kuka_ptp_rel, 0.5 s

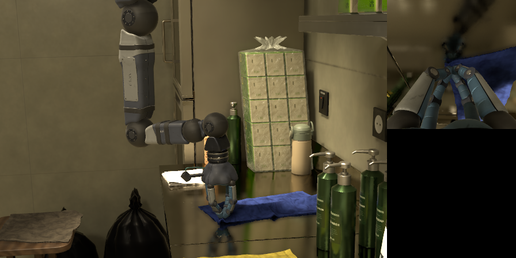R joints 109 -8 115 1 -103 -84, -87 -251 830, -2 -6 -100, 90 -43 1, 0, tips 0 -6 147, 7 1 147, 0 9 147, -9 0 147. Torso joints 449. Base. Camera -1540 -535 1369, 95 24 -20, 24 -97 -3

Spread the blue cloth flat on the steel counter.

PTP_REL {A1 1.95, A2 1.42, A3 -1.78, A4 -1.15, A5 -0.28, A6 -2.44}
SET_index({index_x 0.3, index_y -0.2, index_z 1.3})
SET_middle({middle_x 0.2, middle_y 0.0, middle_z 1.3})
SET_ring({ring_x -1.3, ring_y 0.0, ring_z 1.6})
